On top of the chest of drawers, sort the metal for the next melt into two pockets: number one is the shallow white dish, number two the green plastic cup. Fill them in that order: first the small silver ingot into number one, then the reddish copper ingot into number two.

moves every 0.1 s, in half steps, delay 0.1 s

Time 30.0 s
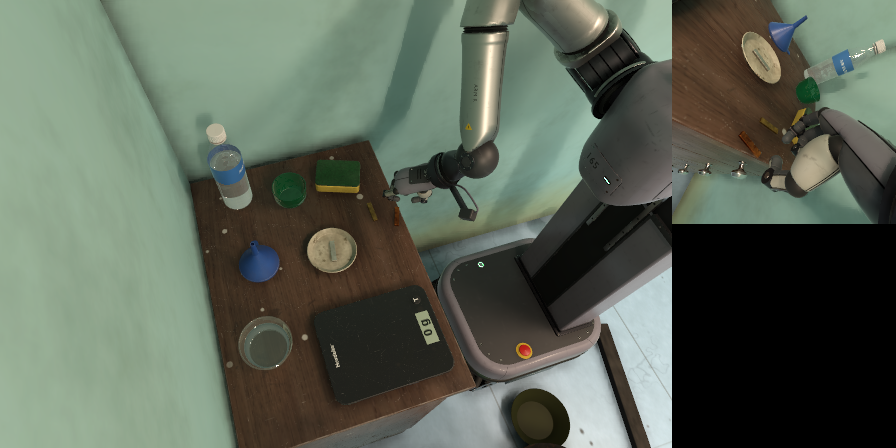C560 R534700381501598518400500508011t515522590i515556591m505536562r492534555e560600421

hold
R503500499
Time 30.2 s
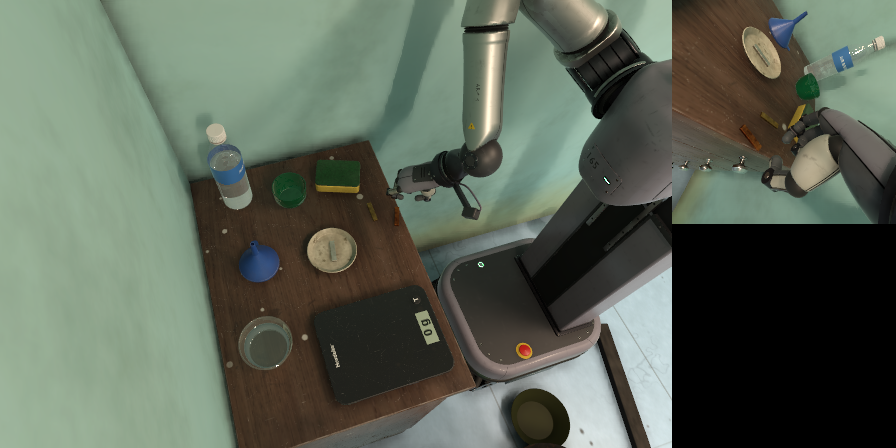C560 R535700382501598518400500508011t515522590i515556591m505536562r492534556e559600422

hold
R496508499
R486528500
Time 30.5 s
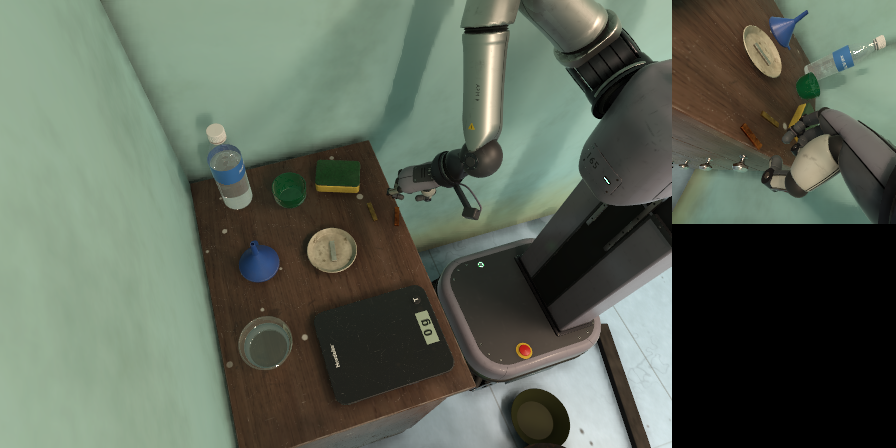C560 R535700382502598519400500509011t515522590i515556591m505536562r492534556e559600422

R477546501
R473558501
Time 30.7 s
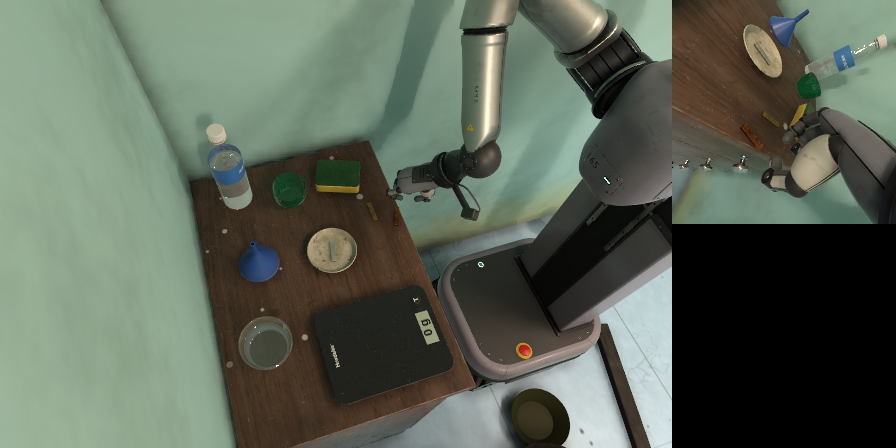C560 R534701382502598519400500509011t515522590i515556591m505536562r492534556e559601421

R476560500
R483558500
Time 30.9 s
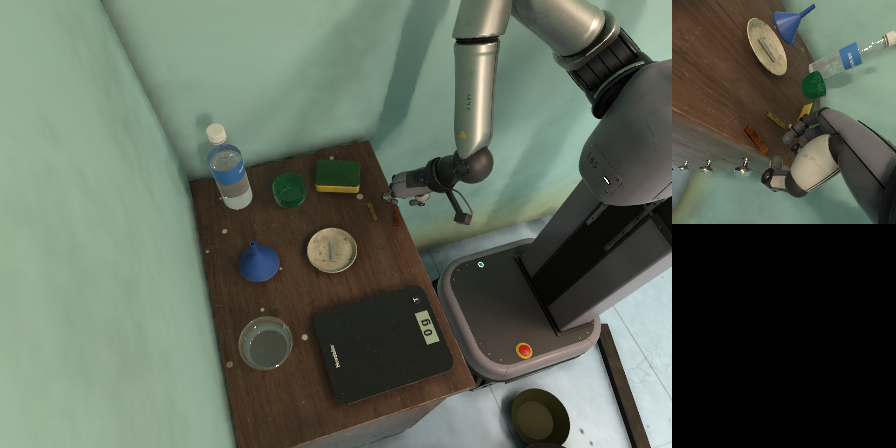C560 R532706382502598519400500509011t515522590i515556591m505536562r492534556e556604419

R493544500
R498526499
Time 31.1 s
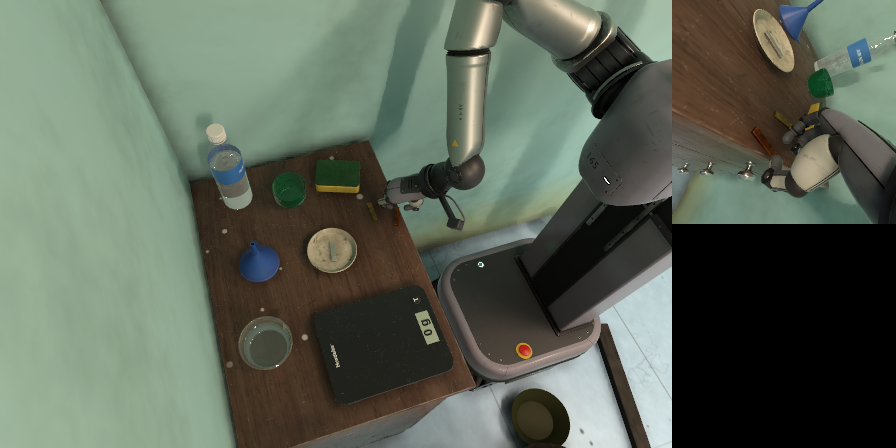C560 R530711382502598519400500509011t515522590i515556591m505536562r492534556e554607418

hold
hold
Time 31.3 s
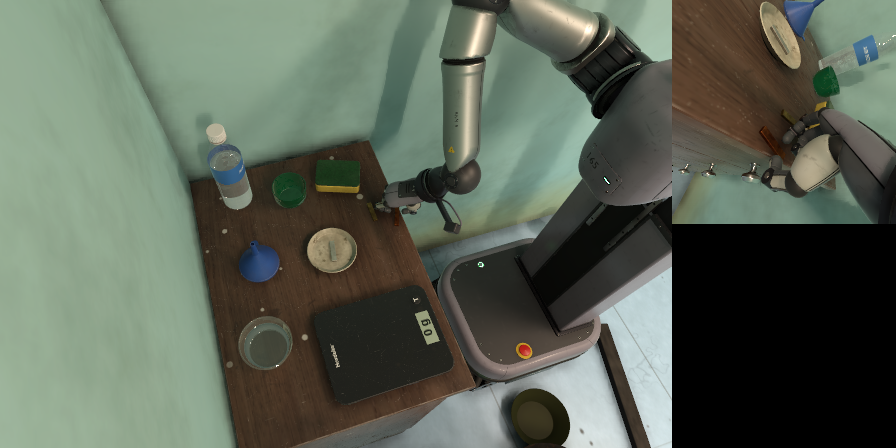C560 R529714383502598519400500509011t515522590i515556591m505536562r492534556e553609417

hold
Rt500504500i500497501
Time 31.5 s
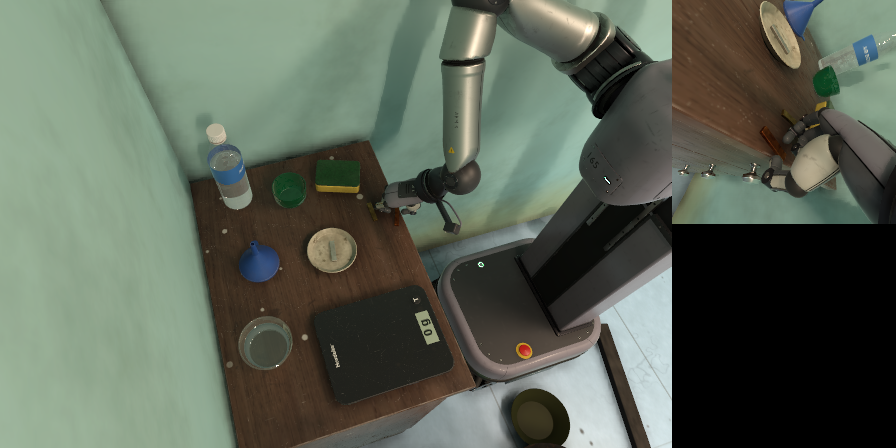C560 R529714383501598519400500509011t515522590i515556591m505536562r492534556e553609416

Ri500496501
hold
Rt500503500i500496501
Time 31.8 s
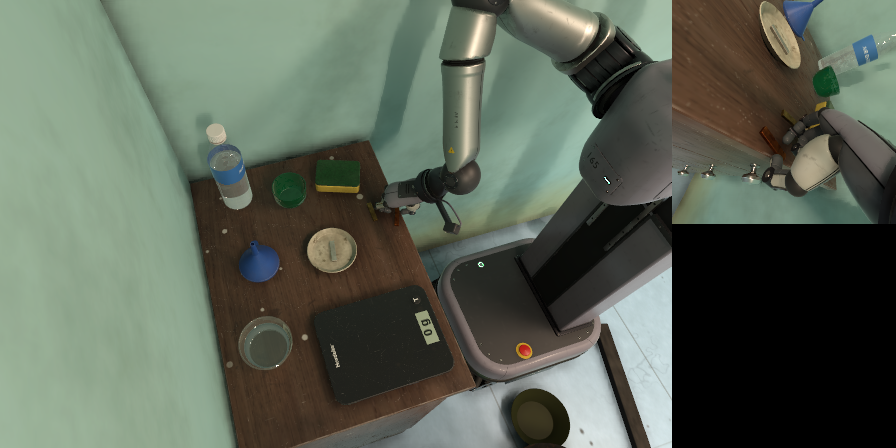C560 R529714383501598519400500509009t515524590i515555591m505536562r492534556e553609416

Ri500496501
hold
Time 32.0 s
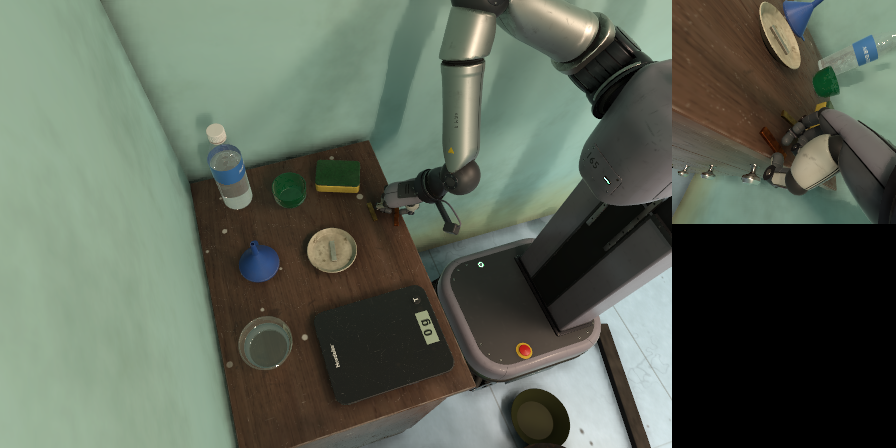C560 R529714382501598519400500509005t515526590i515553591m505536562r492534556e553609416

Rt500502500i500496501
Ri500496501
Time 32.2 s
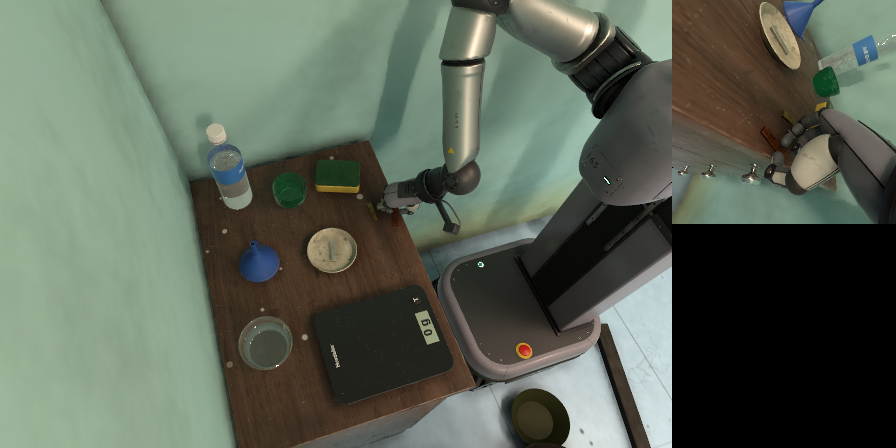C560 R529714382501598519400500509004t515527590i515551591m505536562r492534556e553609416

Rt500503500i500496501
Rt500499500i500501500
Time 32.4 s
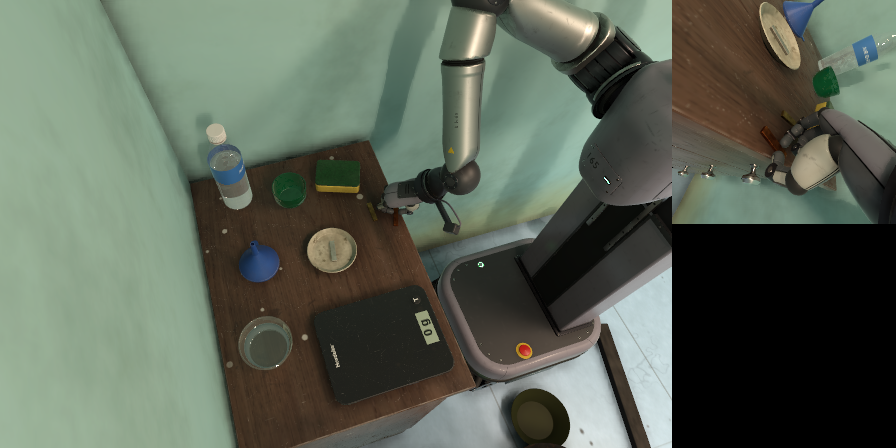C560 R529714382501598519400500509001t515529590i515548591m505536562r492534556e553609416

R504504501t500501499i500499499m500500499r500500499
Rt500502498i500497498m500500497r500500497
R503500499
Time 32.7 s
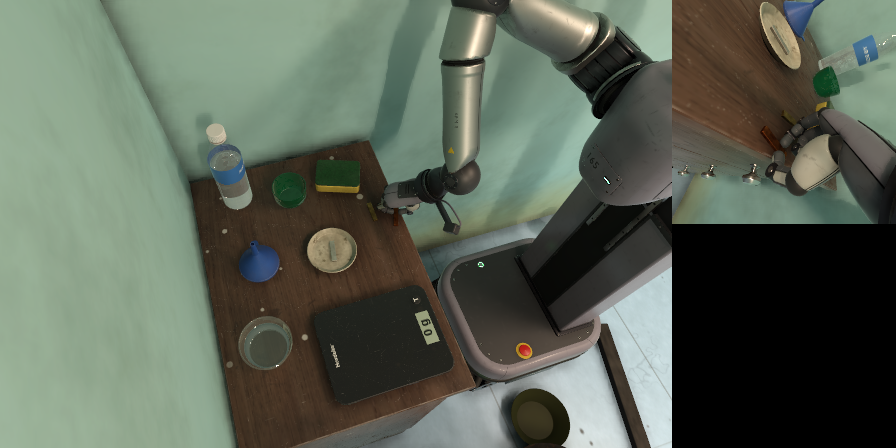C560 R529714382501598518400500509001t515529590i515549591m505536562r492534555e553609416

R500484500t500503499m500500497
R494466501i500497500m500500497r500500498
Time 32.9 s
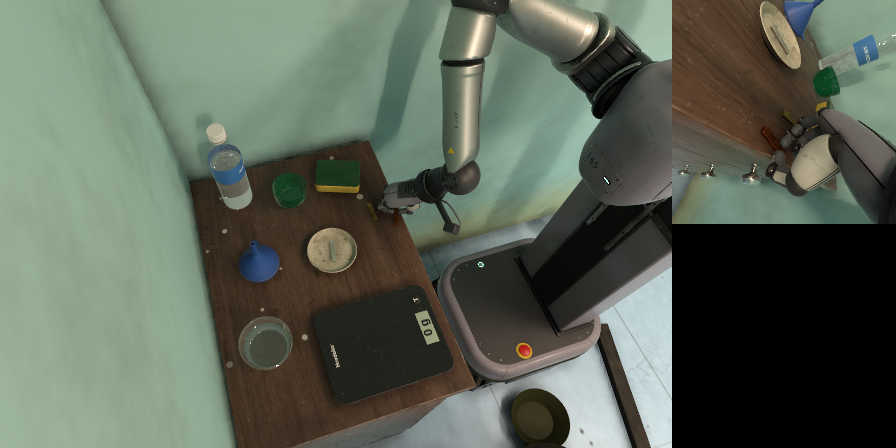C560 R529714382501598519400500509001t515529589i516548590m505536559r492534553e553610416

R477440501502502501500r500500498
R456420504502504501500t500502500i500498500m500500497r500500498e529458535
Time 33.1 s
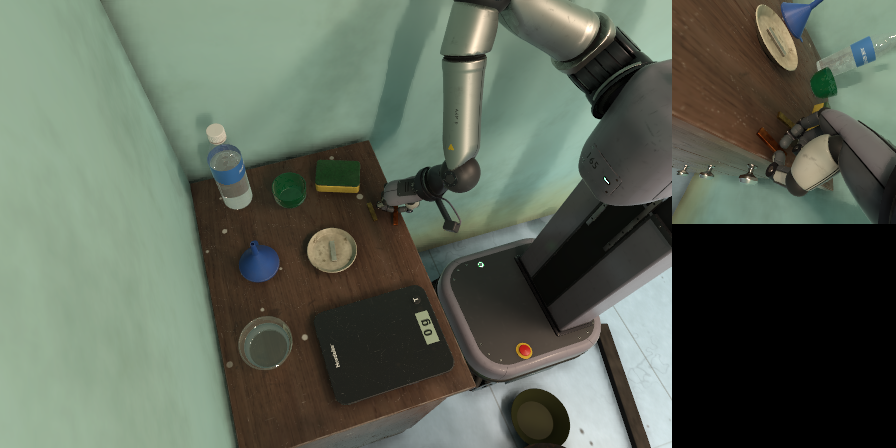C560 R529711383502598519400500509001t514529590i515548591m505536558r492534552e553608417

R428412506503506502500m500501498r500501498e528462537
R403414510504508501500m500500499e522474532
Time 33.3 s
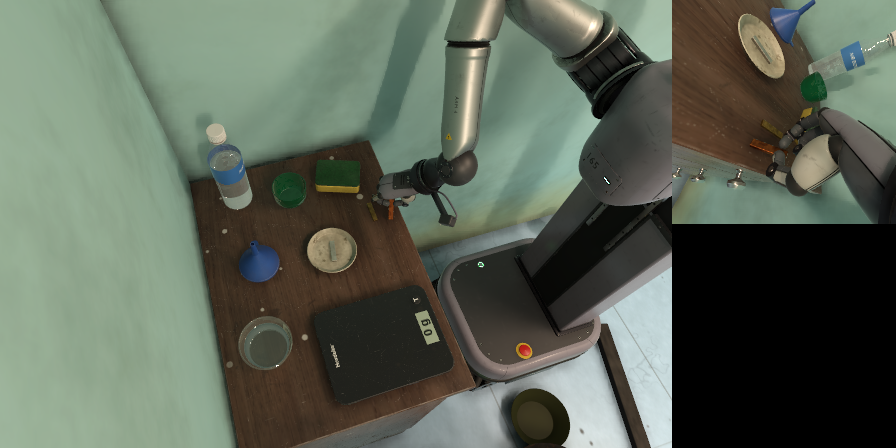C560 R526707383501598519400500509001t514529590i515548591m505536557r492534551e556605419

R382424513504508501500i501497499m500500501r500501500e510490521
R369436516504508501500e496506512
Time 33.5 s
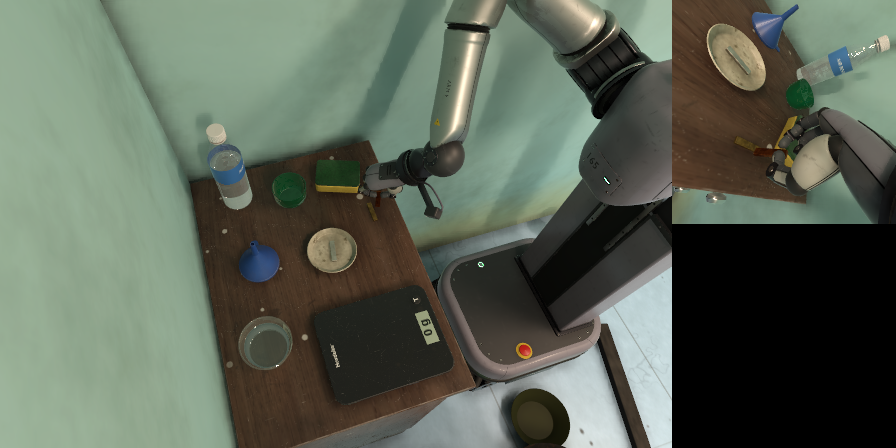C560 R517698384502598520401499512001t514529590i515548592m505537556r492535550e558602422

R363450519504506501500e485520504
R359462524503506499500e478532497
